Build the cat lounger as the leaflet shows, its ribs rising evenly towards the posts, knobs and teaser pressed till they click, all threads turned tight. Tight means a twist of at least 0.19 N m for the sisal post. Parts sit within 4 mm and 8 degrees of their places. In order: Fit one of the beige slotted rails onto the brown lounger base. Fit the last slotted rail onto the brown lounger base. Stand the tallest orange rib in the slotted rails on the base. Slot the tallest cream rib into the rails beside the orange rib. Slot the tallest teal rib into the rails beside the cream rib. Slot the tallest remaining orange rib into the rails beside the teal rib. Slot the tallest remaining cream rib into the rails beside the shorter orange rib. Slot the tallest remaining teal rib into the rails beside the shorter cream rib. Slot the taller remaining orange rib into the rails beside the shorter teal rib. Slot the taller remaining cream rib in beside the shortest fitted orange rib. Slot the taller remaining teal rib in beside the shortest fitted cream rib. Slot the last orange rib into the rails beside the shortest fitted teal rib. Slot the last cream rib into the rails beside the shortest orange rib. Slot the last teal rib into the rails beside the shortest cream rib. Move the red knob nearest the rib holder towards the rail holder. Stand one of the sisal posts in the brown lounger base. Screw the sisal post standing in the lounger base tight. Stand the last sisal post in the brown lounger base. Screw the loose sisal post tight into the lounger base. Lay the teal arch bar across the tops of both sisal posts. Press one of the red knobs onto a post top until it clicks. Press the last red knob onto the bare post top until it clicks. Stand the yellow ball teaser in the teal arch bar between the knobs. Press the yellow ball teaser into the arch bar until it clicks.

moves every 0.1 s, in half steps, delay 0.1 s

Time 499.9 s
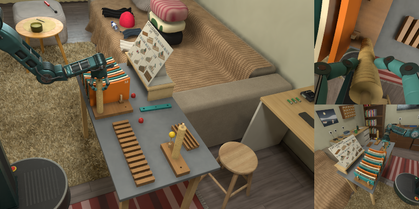C541 R444755566500600501514501401032t500476651i521512651m479512651e386710525

R499506497500612500500i476484486m525483485
R499506497502606501500i476484486m525483485
R499506497502590501500t500521490i476484486m525483485
R501504498500564500500i476484486m525483485
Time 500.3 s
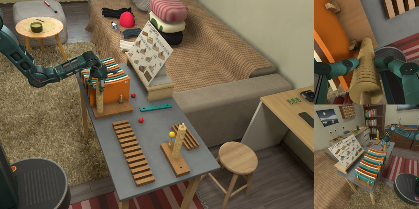C541 R444755566499600501442500418032t500476651i521512651m479512652e376715524

R501502498500532500500i476485486m525483485
R501500498i477485486m525483484
R501496498i477485486m525483484
Ri477485486m525483484
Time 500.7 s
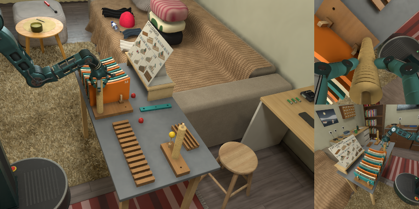C541 R444755566500600501421501438032t500476651i521512651m479512652e374716524

R501496498i477485486m525483484
Ri477485486m525482484
R501496498500500500500i477485486m525482484
Ri477485486m525482484
R501500498t500511495i488492494m513491493
R499504497500498500500t500499500i499500500m501500500
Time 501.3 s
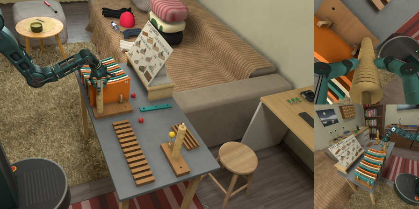C541 R444755566499600501421500438032t500476651i521512651m479512652e374716524

R499508497500484500500i501500500m499500500
R501508498500460500500t500499500i501501500m499501500
R501508498500432500500t500499500i501501500m499501500
R501506498500410500500t500498500i502501500m498501500
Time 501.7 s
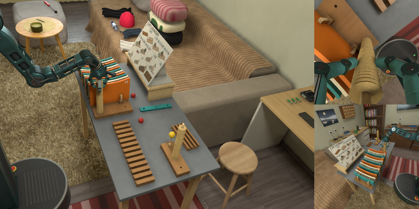C541 R444756566500600501430500429037t500473652i523513652m477513652e375716524

R502504497502398501500t500497500i502501500m497501500
R502502497503394499500
R502502497503392499500t500503501i497498501m504498501
R503502499500392500500i497498501m504498501
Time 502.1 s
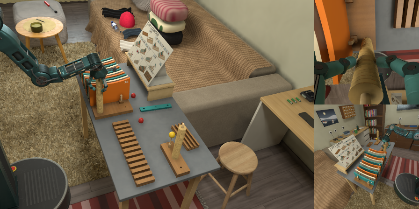C541 R444756566500600501491501400042t500470652i525514652m474515652e382712524

R503500499500400500500t500504500m504498500
R503502499500416500500t500504499i495497498m505497498
R501502498t500513495i483490492m517490492
R501502498500514500500t500518492i477487487m523487487
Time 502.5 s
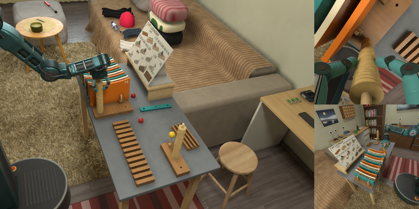C541 R444756566500600501557501418036t500474653i523513653m478513653e393706527

R501500498500562500500t500513494i483490491m517490491
R502500497502590501500t500511495i485491492m516491492
R502500497502604501500t500510496i485492493m515491493
R501500498500608500500t500512495i483491492m517490492
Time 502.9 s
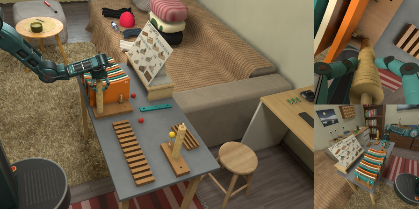C541 R444756566500600501530501404033t500475652i522512652m479512652e388709525

R501500498500608500500t500515494i481489490m520489490
R499500497500606500500t500516493i479488489m522488488
R501500498500598500500t500508497i489494495m511494495
R501500498500584500500t500499500i500500501m500500501
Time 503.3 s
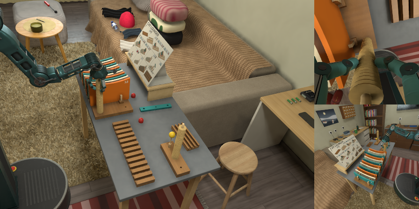C541 R444756566499600501455500411033t500475652i521512652m479512652e378715524

Ri501500500m499500500
R501500498500488500500t500498500i501501500m499501500
R499502497500438500500t500498500i501501499m499501499
R500504496500410500500t500497499i502501499m498501499
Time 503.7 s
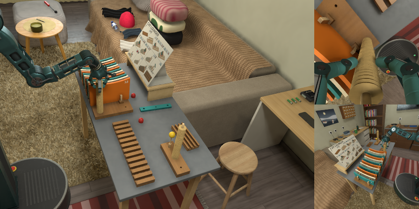C541 R444756566500600501430500429037t500473652i523513653m477513653e375716524

R502504497500398500500t500496500i504502500m496503500
R503502499501394498500t500496500
R503502499503392499500t500503501i497498501m504498500
R501502498502392501500t500504501m505497500
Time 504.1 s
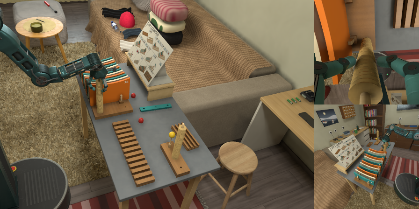C541 R444756566500600500491500400045t500469652i526515652m473515653e382712524

R504502498500400500500t500504500
R503502499500416500500t500505500i496498500m503498500
Rt500509497i489493495m511494495
R501502498502512501500t500517493i479488489m521488489
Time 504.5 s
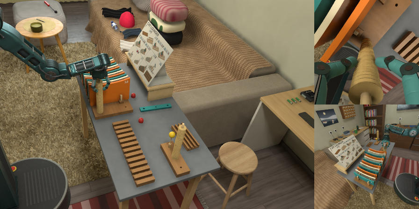C541 R444756566500600501557501418036t500473653i523513653m477513653e393706527

R501502498500562500500t500519491i476486486m524486486
R501500498499592502500t500516492i479488488m521488488
R501500498499604502500t500515493i480489489m519489490
R501500498500606500500t500514494i481489490
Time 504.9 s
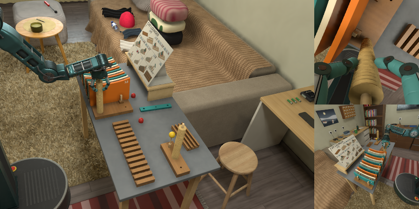C541 R444756566499600500529500404032t500475652i521512652m479512652e389709526

R501500498500606500500t500515493i480489489
R499500497500608500500t500516493i479488489m520488489
R501500498501600498500t500508497i489494495m511494495
R501500498501584498500t500500501i500500501m500500501
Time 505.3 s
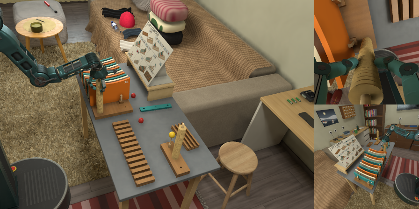C541 R444756566499600500455500411032t500475652i521512652m479512652e378714524

Rt500499500i501500500m499500500
R501500498500488500500t500499500i501501500m499501500
R501502498500438500500t500498499i501501499m499501499
R502502497500410500500t500498499i502501499m498501499
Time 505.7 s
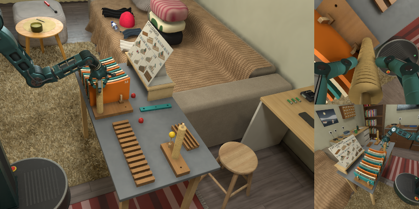C541 R444756566500600501430501429037t500473652i523513653m477513653e375716524

R502504497500398500500t500496500i505503500m495503500
R501502498500394500500i504502500
R501502498500392500500t500503500i496498500m503498500
R503502499502392501500t500504500i496498500m504498500
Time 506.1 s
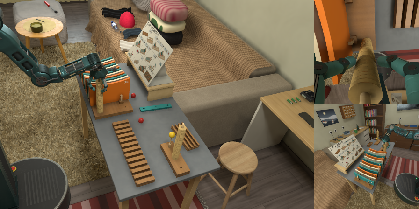C541 R444756566500600500491500400045t500469652i527516652m473515652e382712524

R503502499502400501500t500504500i496498500m504498500
R503502499502416501500t500504500i496498500m504498500
R501502498t500502500i499499500m501500500
R501502498500512500500t500508497i488493495m512493495
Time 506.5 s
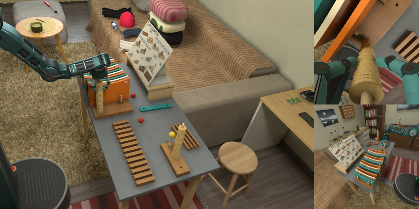C541 R444756566500600501557501418037t500473652i523513653m477513653e393706527

R500502496500562500500t500517492i478487487m523487487
R500502496500592500500t500521489i473485483m527484483
R499500497499604502500t500520491i475486486m525485485
R499500497500608500500i476486486
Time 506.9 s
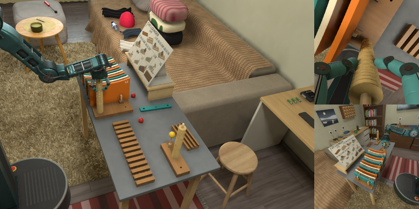C541 R444756566500600501530501405032t500475651i521512651m479512652e389709525

R499500497500608500500t500521490i474485485m526485484
R499500497500608500500
R499500497500600500500t500511496i486492494m514492494
R501500498501586498500t500500501i500500501m501500500
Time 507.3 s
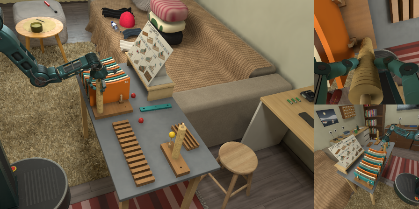C541 R444756566499600500456500410032t500475651i520512651m479512652e378714524

R501500498501562498500t500499500i501500500m499500500
R501500498t500499499i501501499m499501499
R501502498500508500500t500499499i501501499m499501499
Rt500498500i502501500m498501500
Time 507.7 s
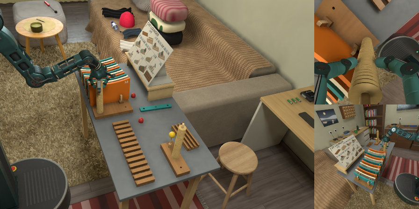C541 R444756566500600501422501438037t500473652i522513652m477513652e374716524

Rt500497500i503502500m497501500
R501502498500484500500t500498500
R501502498500458500500t500498500i503502500m498501500
R501502498500432500500m498501501
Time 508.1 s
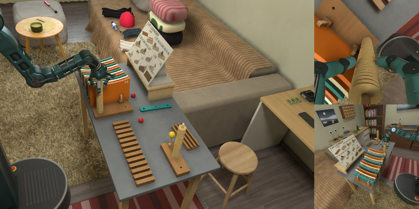C541 R444756566499600501424500435042t500470652i525514652m474515652e374716524

R502502497500410500500t500498501i502501501
R502502497501398498500
R504502498501392498500
R503502499501392498500t500505500i496498500m505497500
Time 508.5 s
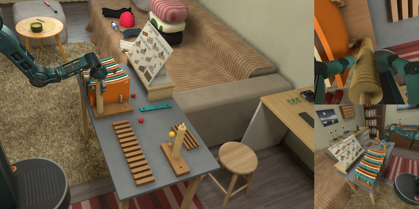C541 R444756566500600501472500404047t500468652i528516652m472516653e380714524

R503500499501392498500i495497500
R504500498502402501500t500505500m505497500
R504502498502416501500t500505500i495497500m504498500
R501502498t500507497i491495496m509495496
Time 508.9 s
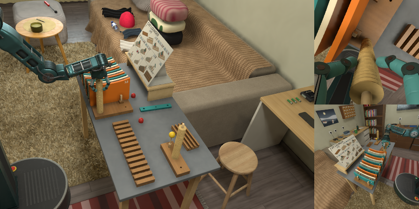C541 R444756566500600501545501411038t500473653i524514653m477513653e391707526

R501502498500512500500t500516493i481489490m520488489
R501502498499562502500t500516493i480488489m522487488
R501500498499592502500t500512495i484491492m517490491
R499500497500604500500
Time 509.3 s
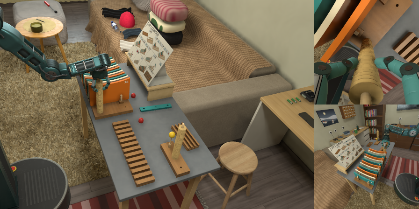C541 R444756566499600501546501411033t500475652i521512652m479512652e391707526

R499500497500606500500t500513495i484491492m518490491
R501500498500608500500t500515494i482490491m520488490
R501500498500608500500t500517493i479488489m522487488
R499500497500600500500t500509497i489494496m512493495
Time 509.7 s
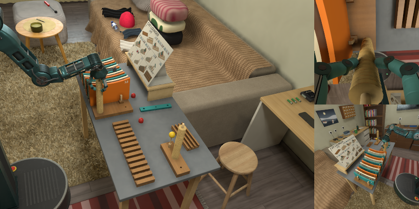C541 R444756566499600501473500404033t500475652i521512652m479512652e380713524

R501500498500584500500t500499500i500500501m501500500
Rt500499500i501501500m499500500
R501502498500488500500t500498500m499501500
R499502497500440500500t500498500i501501499m499501499
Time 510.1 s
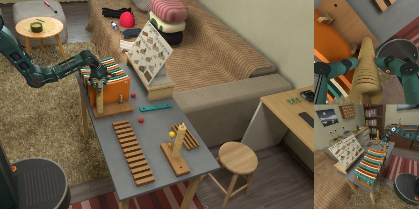C541 R444756566499600501426500433036t500473652i523513653m477513653e374716524

R502502497500410500500t500497499i502501499m498501499
R502504497501396498500t500495500i504503500m496502500
R503502499501392498500t500496500m496502500
R501502498501392498500t500503501i497498501m504498501
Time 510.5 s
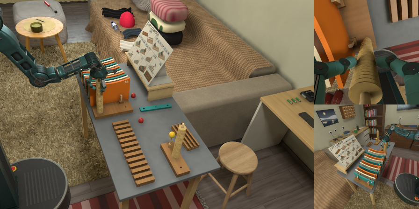C541 R444756566500600500472500404042t500470652i525514652m475514652e380714524

R503502499500392500500t500504500i497498500m504498500
R504502498502402501500t500505500i496498500m504497500
R503500499502416501500t500505500i496498500m503498500
hold
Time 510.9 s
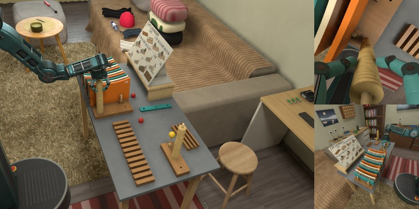C541 R444756566500600501545501411038t500472652i524514652m477513653e391707526

R501502498500512500500t500508497i489494495m512493495
R500502496499562502500t500516492i478487488m523487487
R500502496499592502500t500518491i477487486m525486485
R501502498499604502500t500515493i480488489m521488488
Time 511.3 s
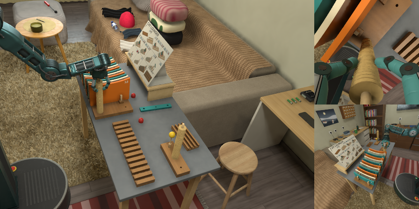C541 R444756566500600501546501411033t500475652i522512652m479512652e391707526

R501500498500608500500
R501500498500608500500t500516493i479488489m522488488
R501500498500608500500i479488488m522487487
R501500498501600498500t500509497i489494495m512493495
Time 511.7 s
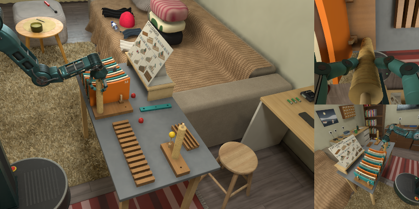C541 R444756566499600500473500404032t500475652i521512652m479512652e380713524

R501500498501584498500t500499500i500500501m501500500
Ri501500500m499500500
R501502498500488500500t500499500i501501500m499501500
R501502498500438500500t500498499i501501499m499501499
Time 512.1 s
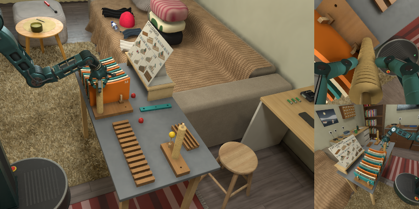C541 R444756566500600501426501433036t500473652i523513653m477513653e374716524

R502502497500408500500t500497499i502501499m498501499
R502502497500396500500t500495500i504502500m495503500
R501502498501394498500t500497501
R501502498501394498500t500503501i497498501m504498500
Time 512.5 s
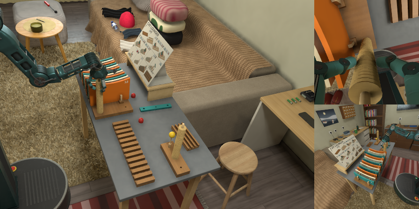C541 R444756566500600500473500404042t500470651i525514652m475514652e380714524

R501502498500392500500t500504500i497498500m504498500
R503502499502400501500t500505500i496498500m504497500
R503502499502416501500t500504500i496498500m504498500
Rt500504500i499500500
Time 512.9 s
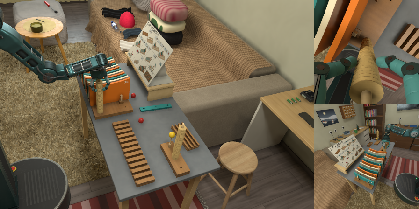C541 R444756566500600501545501411038t500472652i524514652m477513652e391707526

R501502498499512502500t500508497i489494495m511494495
R501502498499562502500t500516492i479488488m521488488
R502502497500592500500t500514494i482490491m518490491
R502500497500604500500t500512495i484491492m516491492
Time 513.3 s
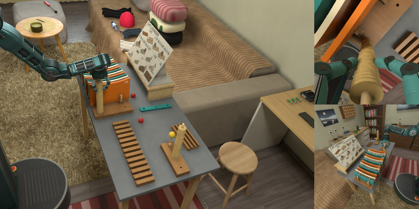C541 R444756566499600501546501411033t500475652i522513652m479512652e391707526

R501500498500608500500t500515493i481489490m519489489
R501500498500608500500t500518492i478487488m522487487
R501500498500608500500t500520491i475486486m525486485
R501500498500598500500t500510496i487492494m513492494
